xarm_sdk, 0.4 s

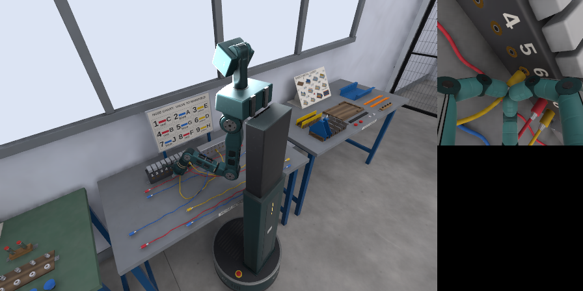R 455 142 46, 62 -20 -76, 9 -94 33, 4, tips 0 -12 137, 7 4 133, -9 5 138. Base. Camera -490 653 1030, 57 -55 -62, -73 -67 -8
arm.set_servo_cartesian([454.8, 142.2, 45.7, 156.7, -34.6, 19.1])
arm.set_gripper_position(20)
arm.move_thumb(0.0, -12.5, 136.9)
arm.move_index(6.8, 3.9, 133.4)
arm.move_middle(-8.6, 5.0, 137.8)
base.move(0.0, 0.0, 0.0)

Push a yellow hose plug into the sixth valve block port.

arm.set_servo_cartesian([464.8, 139.5, 46.8, 156.6, -34.7, 19.2])
arm.set_gripper_position(0)
arm.move_thumb(0.0, 4.6, 123.9)
arm.move_index(-7.7, -4.4, 119.4)
arm.move_middle(13.4, -8.0, 115.9)
base.move(0.1, 0.0, 0.0)
